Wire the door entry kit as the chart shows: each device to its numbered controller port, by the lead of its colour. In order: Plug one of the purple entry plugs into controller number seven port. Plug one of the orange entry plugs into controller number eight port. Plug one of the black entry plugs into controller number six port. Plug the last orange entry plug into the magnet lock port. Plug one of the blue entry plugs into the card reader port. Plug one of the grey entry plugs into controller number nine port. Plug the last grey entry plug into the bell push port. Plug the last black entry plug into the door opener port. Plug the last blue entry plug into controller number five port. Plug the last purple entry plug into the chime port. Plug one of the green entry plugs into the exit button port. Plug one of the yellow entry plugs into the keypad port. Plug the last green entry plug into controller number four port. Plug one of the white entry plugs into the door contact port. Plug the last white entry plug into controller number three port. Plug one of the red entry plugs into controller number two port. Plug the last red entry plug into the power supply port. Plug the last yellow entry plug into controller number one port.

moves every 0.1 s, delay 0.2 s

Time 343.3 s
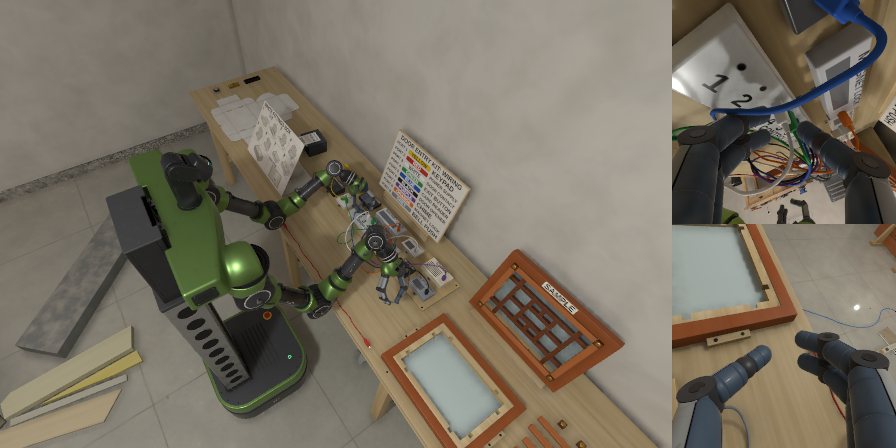C551 R548795404499564424408470476022t500480645i512518646m488519646e478813410 L530810526537579451591460506022t500520646i512480647m488481647e425807509

L456466496522495503500
L454472494522495505500
L453476493522494506500
L452481492522493508500
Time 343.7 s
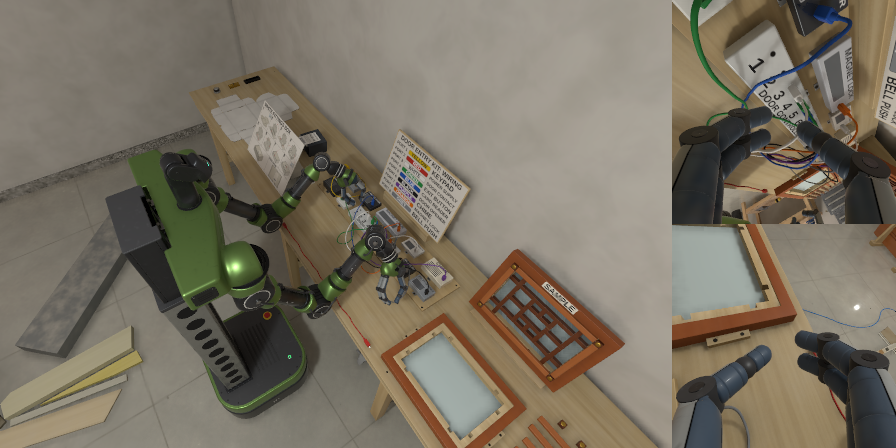C551 R548795404499564424408470476022t500480645i512518646m488519646e478813410 L517798527539588473592460500022t500520646i512481647m488481647e421811506

L452485492522493509500
L452489492521492510500
L451492492520492511500
L451494492519491511500
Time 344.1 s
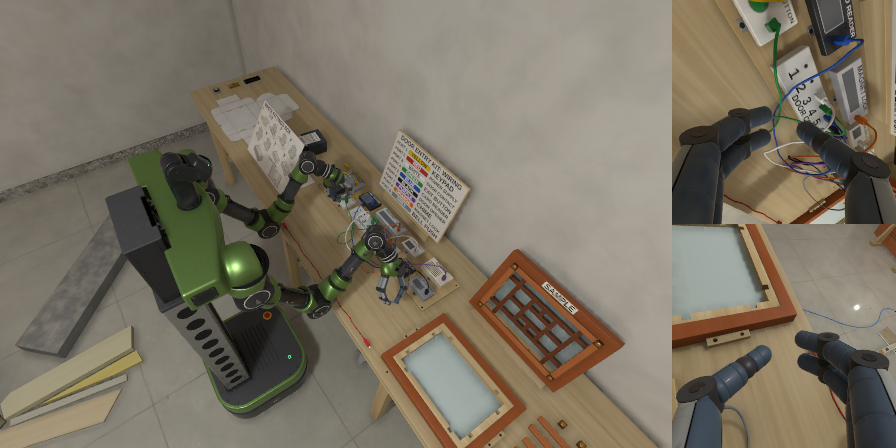C551 R548795404499564424408470476022t500480645i512518646m488519646e478813410 L501792525532595500595468498022t500520646i512481647m488481647e419814500

L450497492519491512500
L450500492519491513500
L449503491518490514500
L449506491517490515500
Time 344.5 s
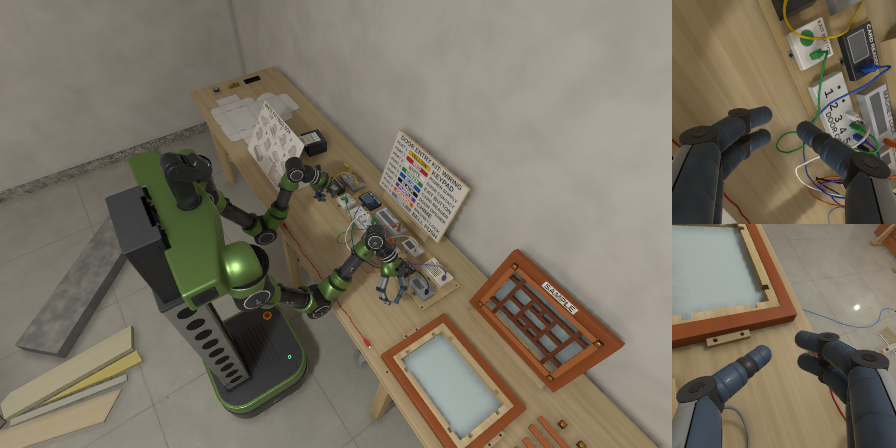C551 R548795404499564424408470476022t500480645i512518646m488519646e478813410 L484790523520595524598479502022t500520646i512481647m488481647e416817493

L448510492517490515500
L448514492516490516500
L448519492516490517500
L449524492515491518500
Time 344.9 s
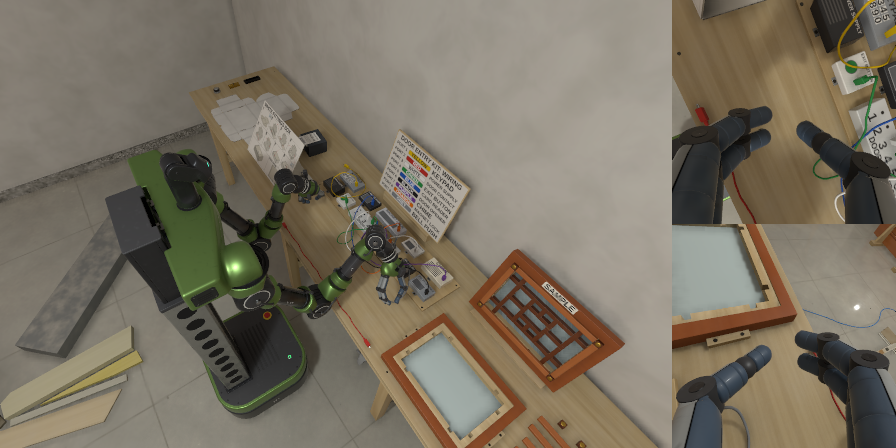C551 R548795404499564424408470476022t500480645i512518646m488519646e478813410 L467793521501590544599493511022t500520646i512481647m488481647e409821485

L451528493515491518500
L456531494513492518500
L462534495511493517500
L470534496509495516500
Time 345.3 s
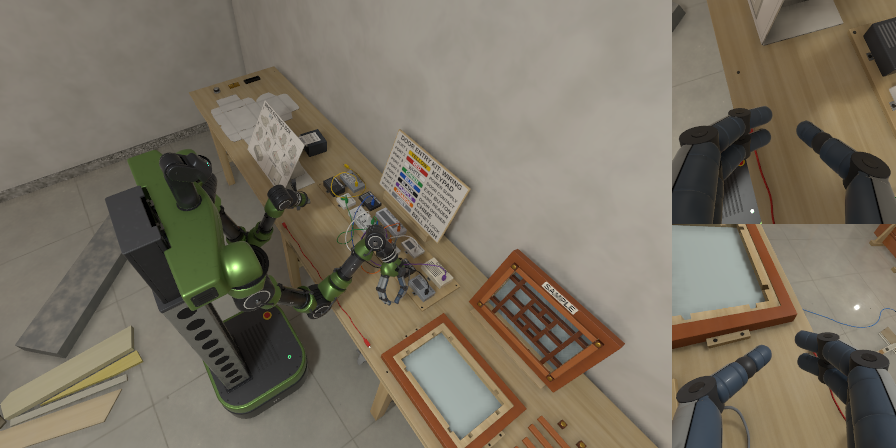C551 R548795404499564424408470476022t500480645i512518646m488519646e478813410 L450801519479579557597510521022t500520646i512481647m488481647e393826479

L477534497507496514500
L484531498505498511500
L490528499502499509500
L494520499
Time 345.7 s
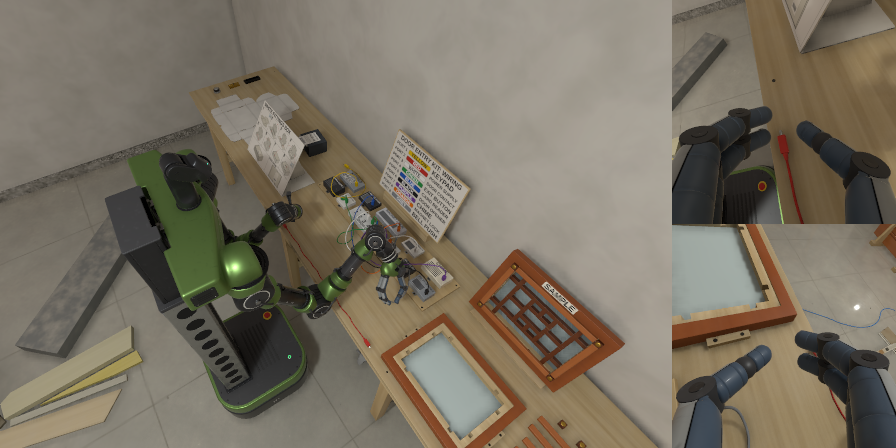C551 R548795404499564424408470476022t500480645i512518646m488519646e478813410 L440812518462568563593524529022t500520646i512481647m488481647e379827478

hold
hold
L499501500500500500500
hold
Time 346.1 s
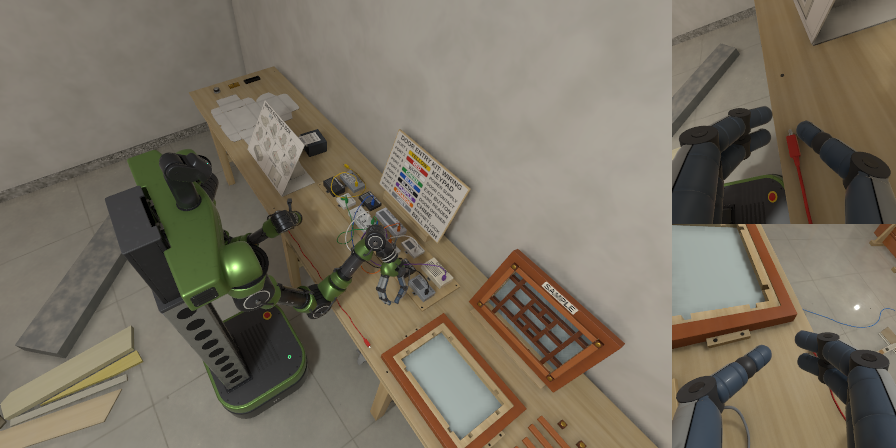C551 R548795404499564424408470476022t500480645i512518646m488519646e478813410 L438818518458565564591530530022t500520646i512481647m488481647e376828478

hold
L500511498
L502522496
L502529495
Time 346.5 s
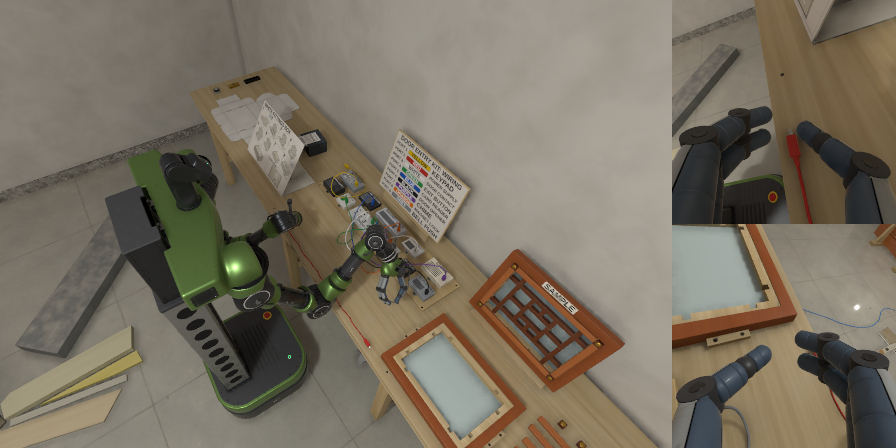C551 R548795404499564424408470476022t500480645i512518646m488519646e478813410 L438819518458565564591530530022t500520646i512481647m488481647e375828478

L502529495500501500500
L501526496
L501521497
L500513499
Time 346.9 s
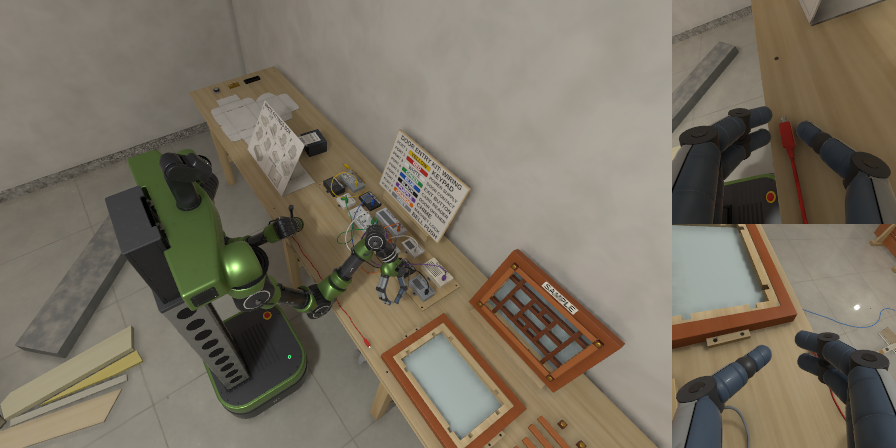C551 R548795404499564424408470476022t500480645i512518646m488519646e478813410 L439829516458564564591530529022t500520646i512481647m488481647e370827478

hold
L499504499500500500500
hold
L498503499t500503501
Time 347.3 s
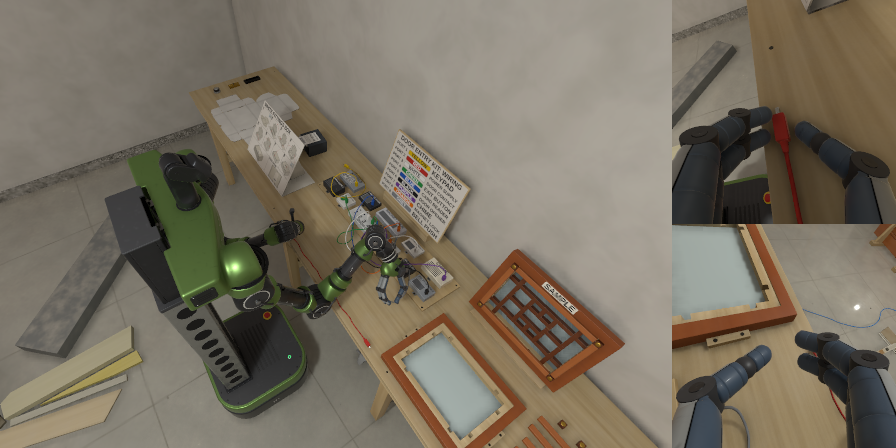C551 R548795404499564424408470476022t500480645i512518646m488519646e478813410 L440831516459564565591529530020t500518645i512481647m488481647e369827478

hold
Lt500497501i500506500m500505500
hold
Lt500496501i500506500m500505500
Lt500496501i500506500m500505500
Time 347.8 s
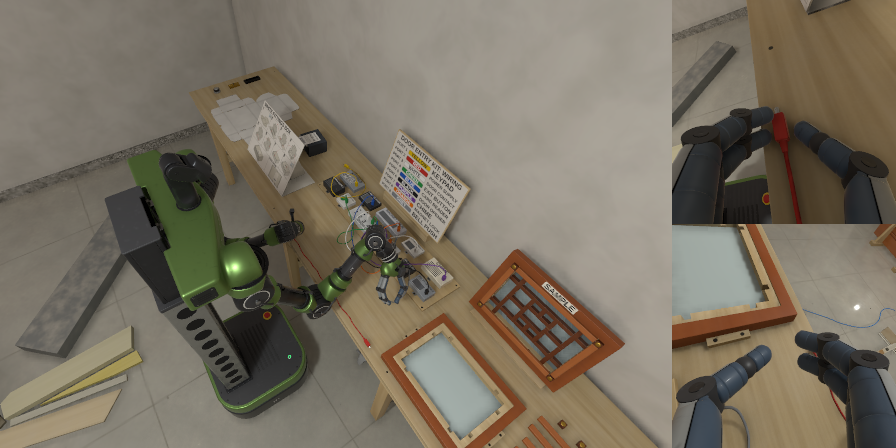C551 R548795404499564424408470476022t500480645i512518646m488519646e478813410 L440831516459564565591529530014t500515645i512485647m488484647e369827478

Lt500496501i500506500m500505500
Lt500495500i500506500m500506500
Lt500501500i500506500m500501500
Lt500490495i500507496m500508496
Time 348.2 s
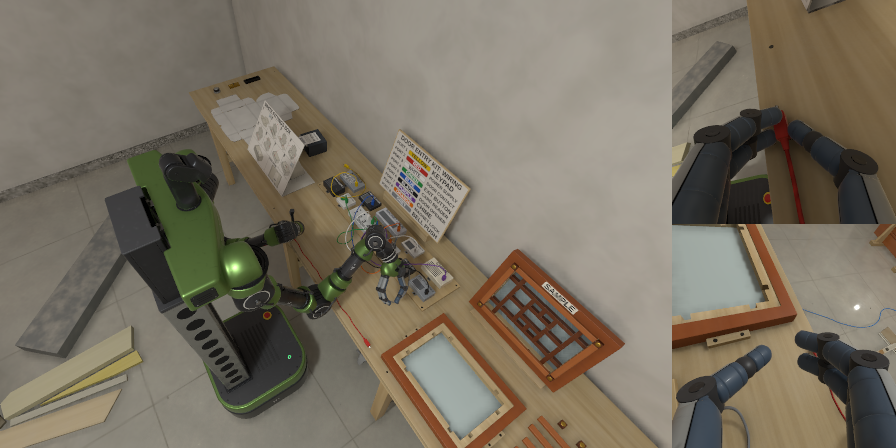C551 R548795404499564424408470476022t500480645i512518646m488519646e478813410 L440831516458564565591530529005t500512646i512491647m488487647e369827478

Lt500480490i500513493m500516493
Lt500473484i500517489m500522489
Lt500477486i500513492m500524489
Lt500479488i500511494
